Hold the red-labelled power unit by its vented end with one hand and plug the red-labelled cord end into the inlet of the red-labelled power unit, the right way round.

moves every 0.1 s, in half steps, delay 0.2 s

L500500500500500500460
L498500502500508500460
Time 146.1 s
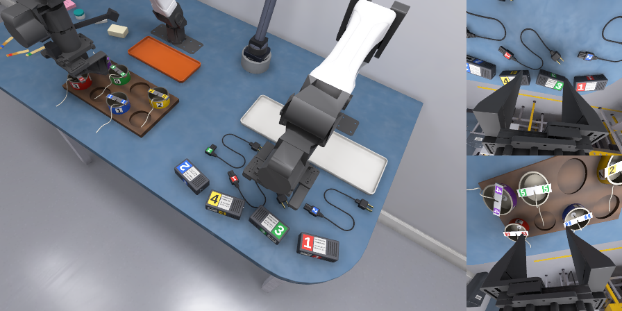C559 R412646407503600502584499446075 L536646326500600501584501446075

L494500507498522498463
L490502510497540497500
L484502517497556495500
L481500520497568493500
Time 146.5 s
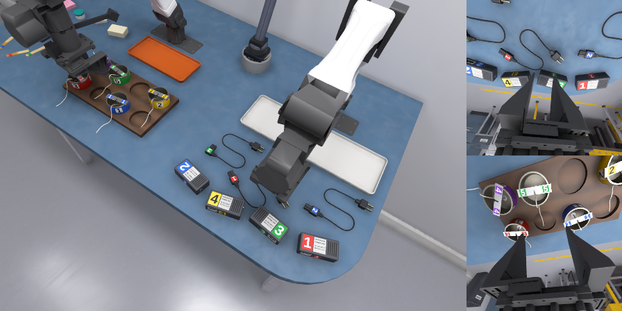C559 R412646407503600502584499446075 L535646327501600500577500436034

L477498520495574493500
L475496519495576495500
L475496519495578495500
L474496517495576493500
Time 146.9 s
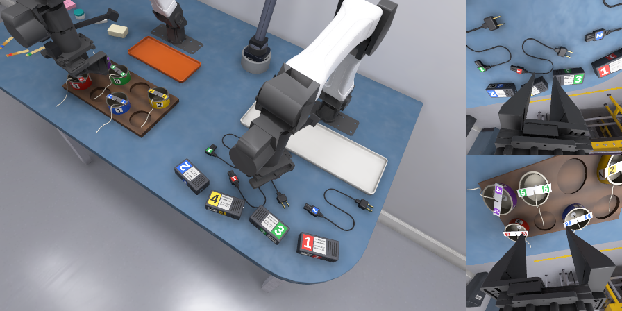C559 R412646407503600502584499446075 L530647330505600499540497408034

L470498516493576492500
L468498517493576492500
L465500519495578493500
L463500519496576491500
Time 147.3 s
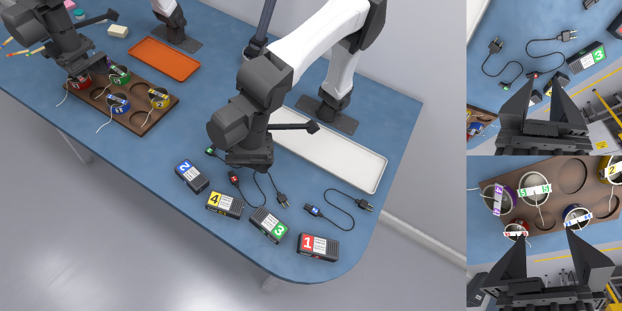C559 R412646407503600502584499446075 L525648333508600494491494401034

L461502520496576491500
L458506524496576491500
L457510527496578491500
L459514528496574491500
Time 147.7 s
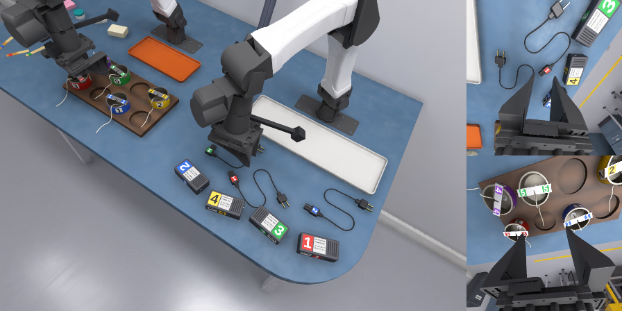C559 R412646407503600502584499446075 L518649337509599489445496417034

L461518528496568491500
L468526524495554493500
L479532520495540495500
L489526512497524497500
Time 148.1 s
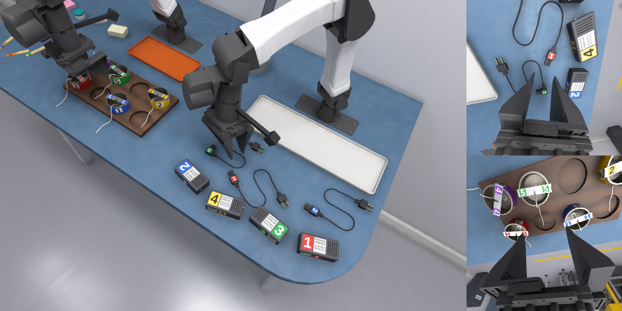C559 R412646407503600502584499446075 L510654342509598484415499448034

L495512505
hold
hold
L502500498496502499500
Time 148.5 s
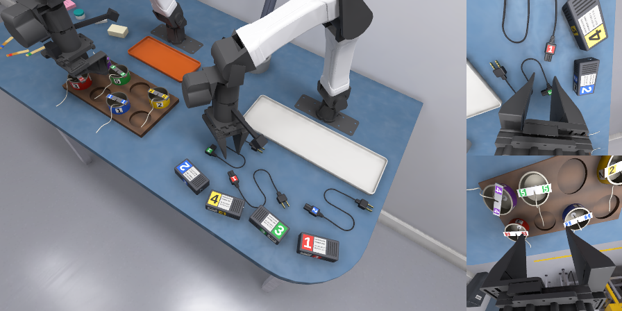C559 R412646407503600502584499446075 L509657344509598482410500456034

L504512491497502495500
L504528480496502491500
L508550471497500485500
L514566464498498483500
L517564469499498485500
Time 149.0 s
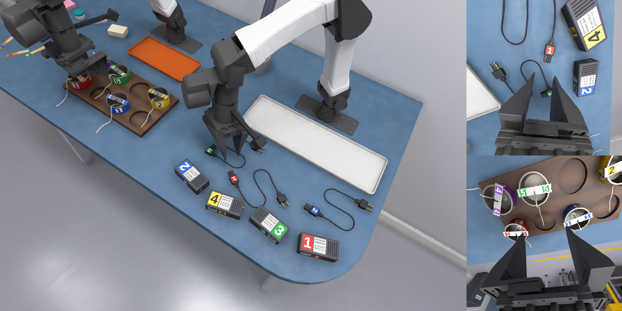C559 R412646407503600502584499446075 L509660342511597481410502457034

L515552479
L511534488
hold
hold
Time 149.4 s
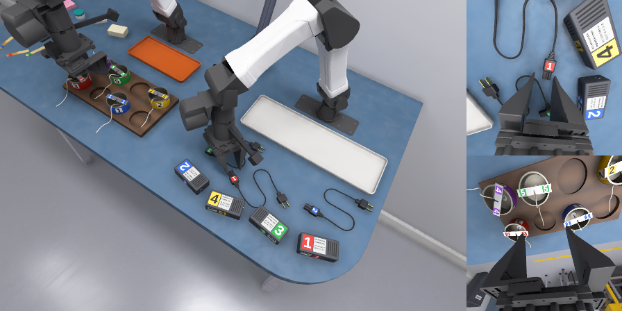C559 R412646407503600502584499446075 L511669338518596481411507456034

hold
L500516502504502499500
L495522505506502501500
L495522505508502502500
L498518502
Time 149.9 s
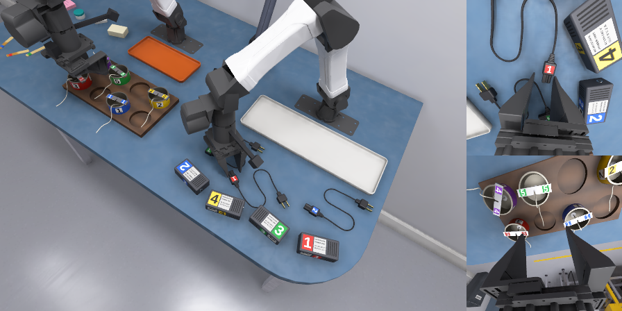C559 R412646407503600502584499446075 L510670338516597482410507456034

L500514502
hold
L500514500502502498466
hold
hold
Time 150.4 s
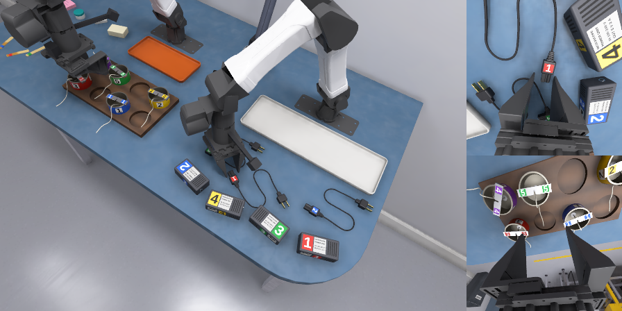C559 R412646407503600502584499446075 L510671338516597483410507457034

hold
hold
hold
hold
hold
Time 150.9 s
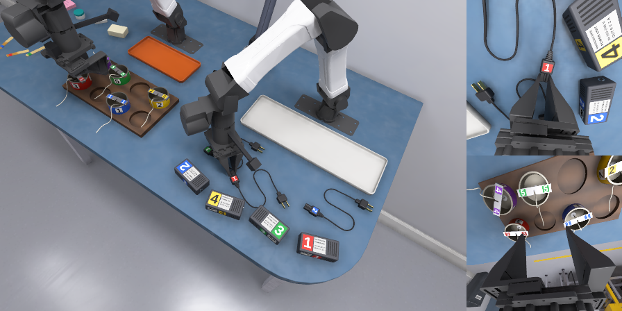C559 R412646407503600502584499446075 L510671338516597483410507457015

R497478493493500505465 L502488498503492503500
R495454485483498511500 L506462493503480505500
R496428464468494517500 L511442486504460511500
R501410441454486523500 L517432479502442517500
R512412417448476523500 L524436476504430521500
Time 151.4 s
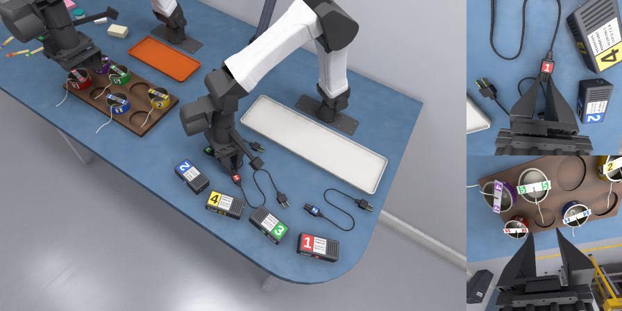C559 R412641405498600495585499447040 L511667337517598487415507447015

R522424400446470523500 L529444480503426523500
R533442388449466520500 L530454484504424521500
R542454380449462518500 L530460486506422520500
R555466381452458514500 L526464485506422518500
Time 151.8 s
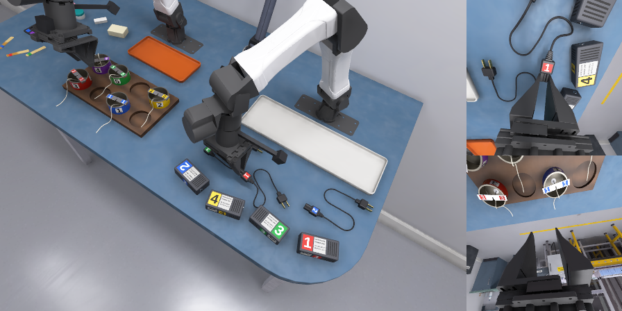C559 R416628385489591459594496466040 L517659334508600497453501412015

R564474387456458513500 L523464487506422518500
R573478391459456511500 L521464488506422518500
R580482395461456512500 L519464490508422518500
R589488401463456510500 L517466489511422517500
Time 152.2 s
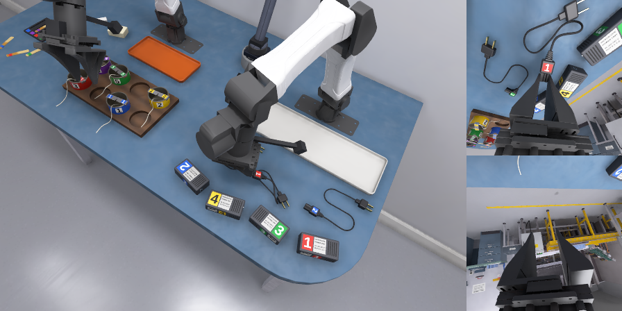C559 R427625364496575434600498492040 L521655332498600503501503400015

R596494406463456510500 L513466488513422517500
R603502414465456509500 L511466486513422517500
R607512421468458507500 L507464485513422515500
R614514427470458508500 L505464485515422516500
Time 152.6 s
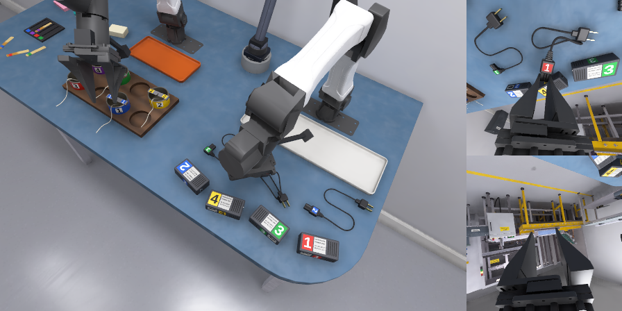C559 R444621347512557419598506519040 L524652329486599508548514413015

R617516433472460508500 L504462482515424516500
R623516441470460508500 L504462480517424516500
R624516449470460508500 L503458476519426516500
R626514456470460508500 L504456472519426516500
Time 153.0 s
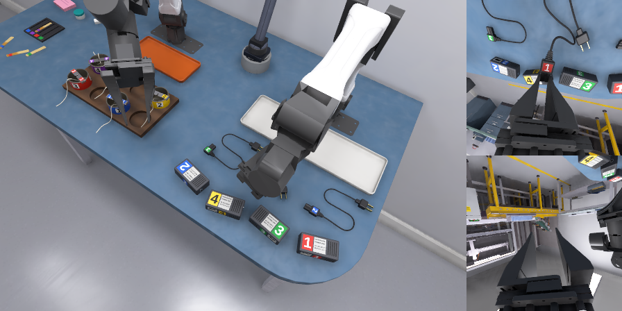C559 R462621336528542414592516537040 L525648327476597509579525444015

R632512459470462508500 L505454468521424517500
R634514468470464506500 L506454464523424517500
R633518474472466506500 L506452462523426517500
R632524476472466506500 L509450459525426518500
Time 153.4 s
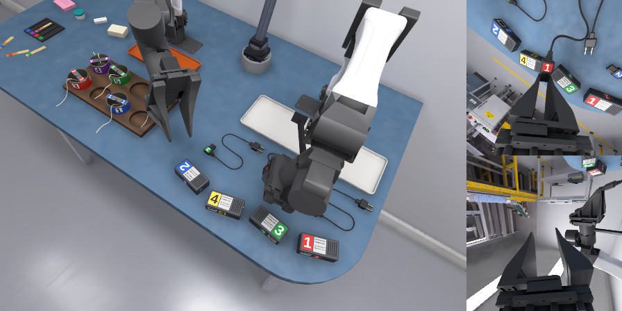C559 R488621328548524416579530554040 L526642320462592507592538497015

R630530475474470505500 L513452458527428518500
R621532471479474504500 L516452456526434520500
R608526466481480502500 L515456458524442520500
R583520467485486501500 L514462466521452515500
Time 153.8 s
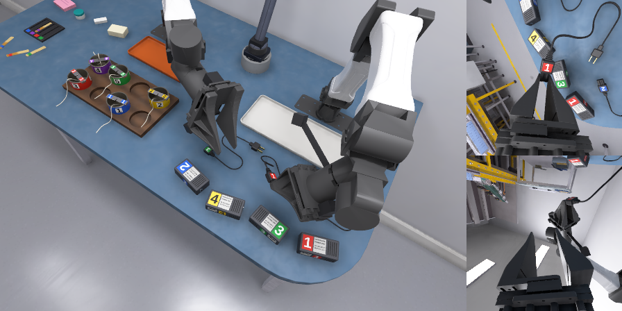C559 R510626324562514422568540561040 L528635312451587502579544543015

R559516472490492500500 L511470476516464512500
R535510481 L505480487510480508500
L501486494
R508504493 L498490498501496504500
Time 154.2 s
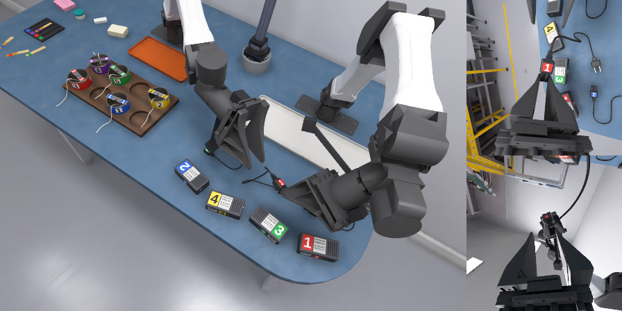C559 R519628320565510425565543562040 L530632308446584499567543561015

L498492498
hold
R508506492
R518508481492500507500
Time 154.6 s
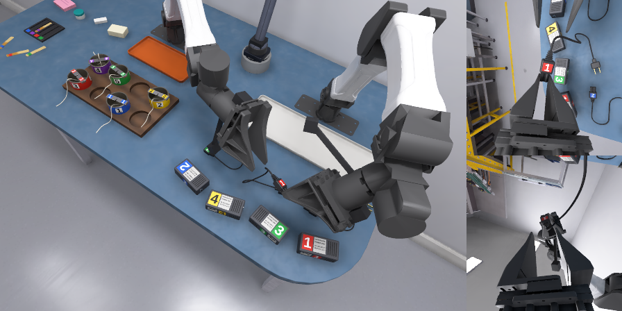C559 R520628320565510425565543562040 L530631308446584499566543562015

R529510470489502514500
R541512460486502519500
R549516453485502521500
R546518457490502516500
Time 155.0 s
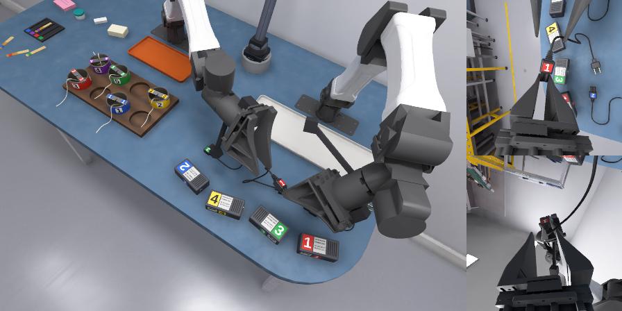C559 R524629315564510424563551559040 L530631308446584499566543562015

R536520467495502511500
R521520480
hold
hold
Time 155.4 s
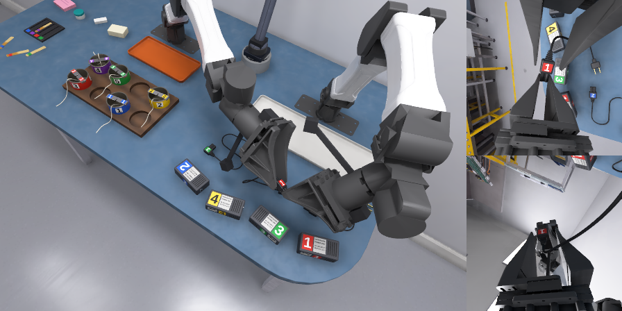C559 R530630309563510423559558555040 L530631308446584499566543562015

hold
R503510497500500502500
R503506495500502502460
hold
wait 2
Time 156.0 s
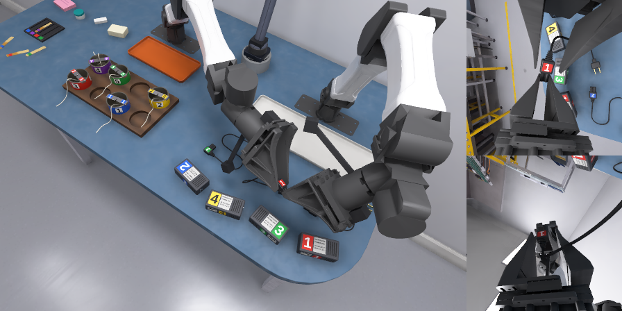C559 R530629309563509423559559555027 L530631308446584499566543562015

hold
hold
L498492498499498504517
hold
hold
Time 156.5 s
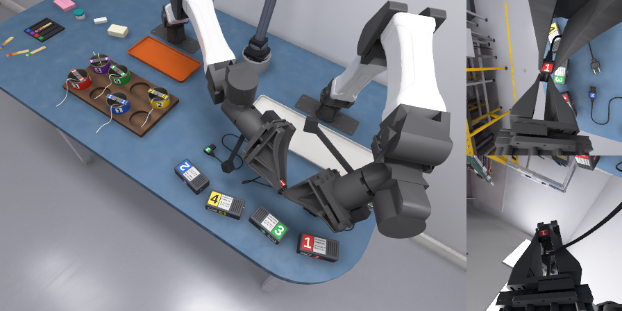C559 R530629309562509422560559555020 L530631308446584499566543562030

hold
R501512504505500497500 L503488497
R495514513513504486500 L509478496
R493518525526506473500 L520470492502494502500
R489512530538510459500 L534466487502490498500
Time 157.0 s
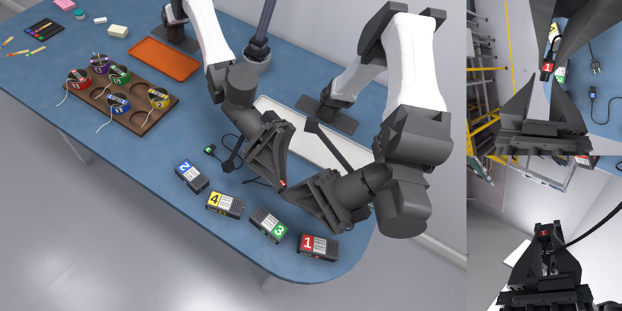C559 R529630309562509422562555556020 L531631308446584499565543562032

R489490530540514447500 L545476481505484495518
R486470526542520440500 L553494475508480492500
R487460522540522437500 L557512472513476488532
R487460520543522436500 L558524468515472487500
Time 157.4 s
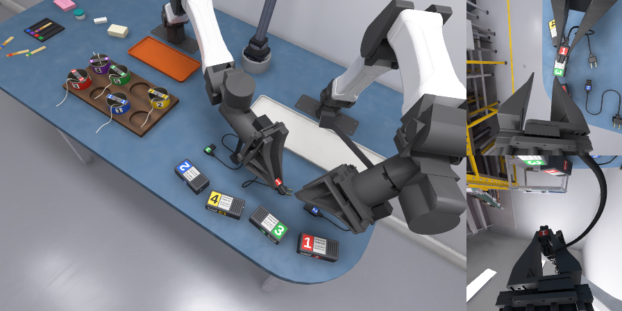C559 R529638315559516421577517562020 L538626305448585496561541568050

R489468520543522436500 L558528470515472487500
R491474521545522436500 L556530469515472487500
R494476519545522436500 L553534471513472486500
R494474517545524436500 L553538471513472486500
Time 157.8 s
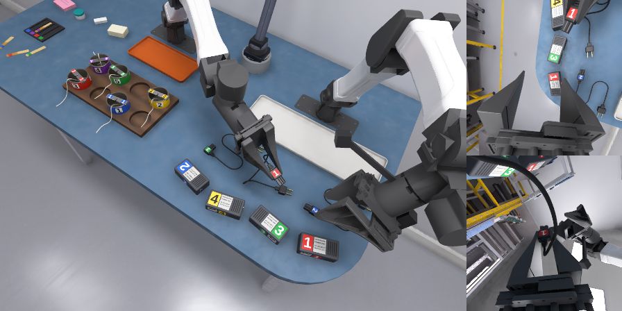C559 R528634319555517418580461545020 L549630299456590495549528582068

R491468514543524436500 L551540472513472486500
R489462512541524433500 L551544474515474487500
R488458510541524433500 L550548476515476487500
R487458505541526433500 L548550478513476486500
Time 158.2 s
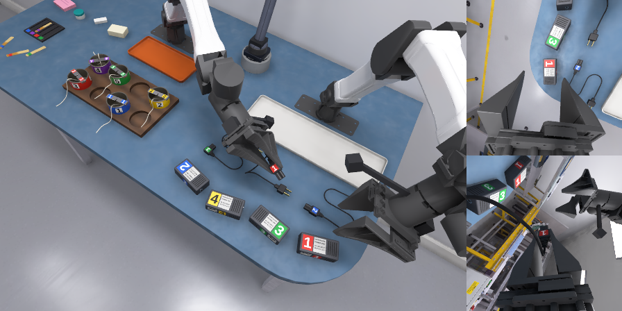C559 R528633321551519416564426521020 L557636296463593497538518591068

R483458502539526435500 L545550481513478488500
R479456502539528433500 L540556484513482488500
R478458499536526436500 L535562489514486491500
R476458497534526440500 L526566493514490493500
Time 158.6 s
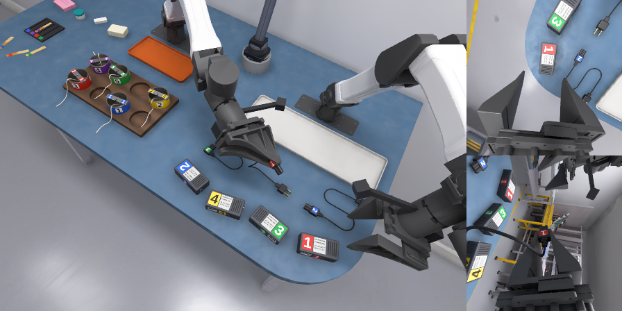C559 R527628322546522414527404490020 L565643293470595499527509596068

R478462497528522449500 L517560496513494495500
R480468500521518460500 L511550498
R484474500512512472500 L508538500507498497500
R485478501
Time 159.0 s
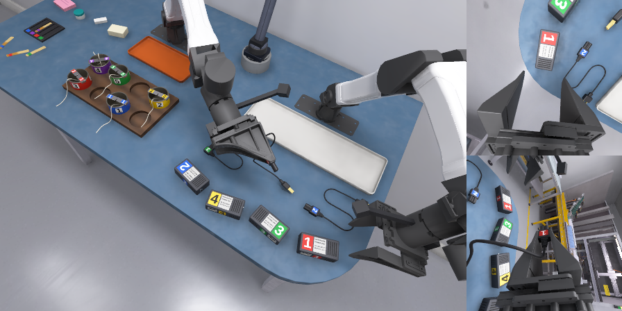C559 R524625321543525413493405469020 L568652292472596505524502597068

hold
hold
hold
hold
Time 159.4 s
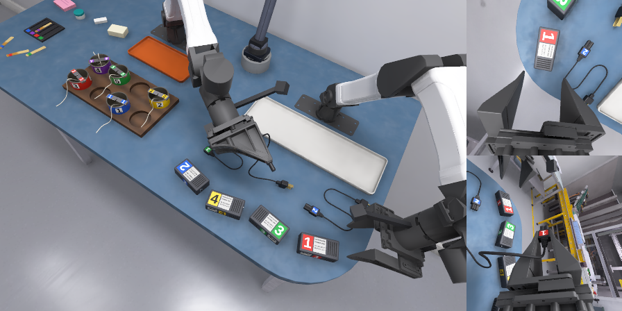C559 R524625321542526413487407466020 L568653292473596505524502597068

L498528500507498495500
L492542498511498494500
L488560499514498493500
L482568500514500491500
L483572502510500492500
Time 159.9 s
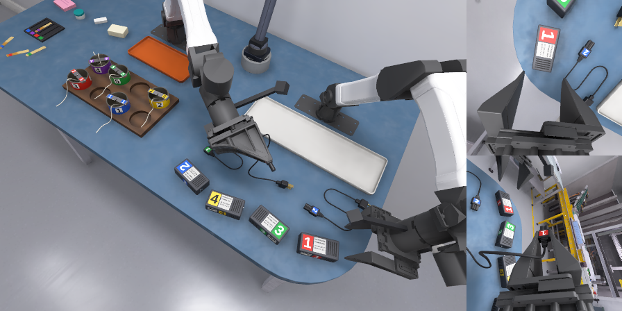C559 R524625321542526413487407466020 L567658292474596510523496597068

L489572506510500494500
L496564507
L499554506
L498538508
